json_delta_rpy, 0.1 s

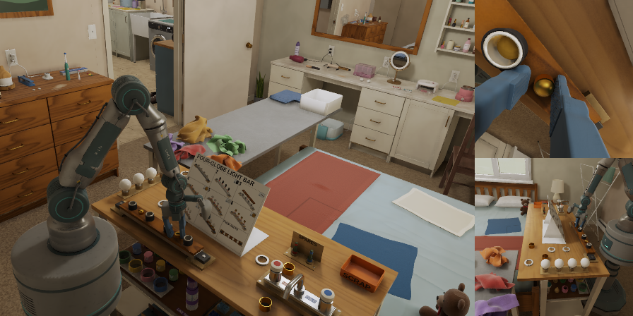R 378 -180 860, 6 -9 -99, 57 -81 11, 31. Base. Camera -484 -1060 1863, 72 52 -46, 62 -78 7

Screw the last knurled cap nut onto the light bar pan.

{"arm": {"position": {"x": 1.1, "y": 0.3, "z": 0.2}, "rotation": {"roll": 0.0, "pitch": 0.1, "yaw": 2.5}, "grip": 0.41}}
